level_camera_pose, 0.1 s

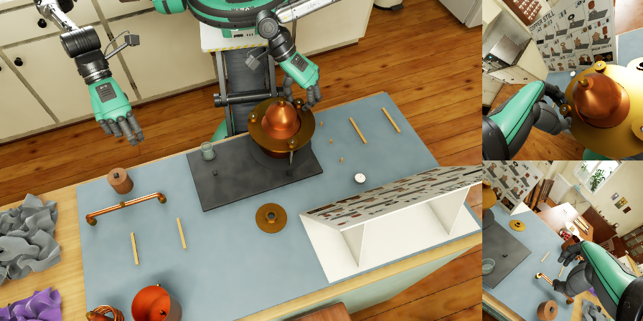R -300 675 497, 6 99 -13, 46 -14 -88, 37, tips 15 21 124, 24 73 125, 6 72 125, -10 40 66, -21 39 59. L 104 739 623, 0 100 0, -85 0 53, 30, tips 15 -24 125, 24 -69 125, 6 -69 126, -10 -40 66, -21 -39 59. Base. Camera 929, -6 85 52, 100 7 0
R425669374506599487546486412037t500500500i500500500m500500500r500500500l500500500 L526685406500600500415500553030t500500500i500500500m500500500r500500500l500500500 B500500500

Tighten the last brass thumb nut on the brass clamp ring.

Ri500500501m501500500 L526685406500600500415500553019t500494500i500504500m500506500
